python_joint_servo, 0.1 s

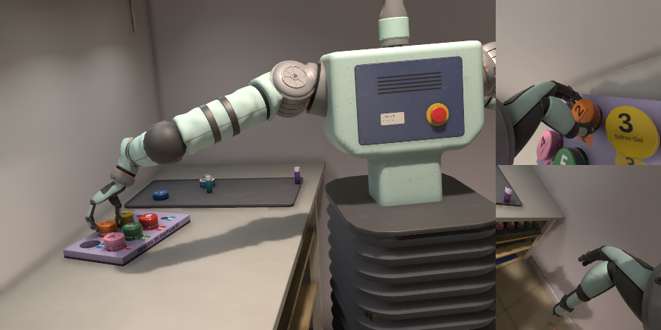R joints 52 51 -48 143 88 -136 132, 378 -137 164, 0 0 -100, 100 0 0, 81, tips 13 -10 103, 18 89 104, 3 90 105. L joints -34 67 25 95 69 -102 136, 178 712 49, 0 0 -100, 40 -92 0, 41, tips 12 -13 104, 20 -67 105, 4 -66 105. Torso joints 254. Base. Camera -1258 406 544, 97 -5 -25, -7 -99 -8
right.servo_j([0.912, 0.889, -0.831, 2.500, 1.536, -2.368, 2.300])
right.gripper.move(0.081)
right.move_thumb(0.013, -0.010, 0.103)
right.move_index(0.018, 0.089, 0.104)
right.move_middle(0.003, 0.090, 0.105)
left.servo_j([-0.589, 1.178, 0.445, 1.654, 1.213, -1.784, 2.374])
left.gripper.move(0.041)
left.move_thumb(0.012, -0.013, 0.104)
left.move_index(0.020, -0.067, 0.105)
left.move_middle(0.004, -0.066, 0.105)
torso.move(0.254)
base.move(0.000, 0.000, 0.000)

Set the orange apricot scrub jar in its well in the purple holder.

right.servo_j([0.919, 0.883, -0.836, 2.495, 1.541, -2.373, 2.306])
left.servo_j([-0.579, 1.163, 0.418, 1.640, 1.166, -1.728, 2.326])
left.gripper.move(0.026)
left.move_thumb(0.017, -0.052, 0.089)
left.move_index(0.018, -0.046, 0.100)
left.move_middle(0.004, -0.046, 0.098)
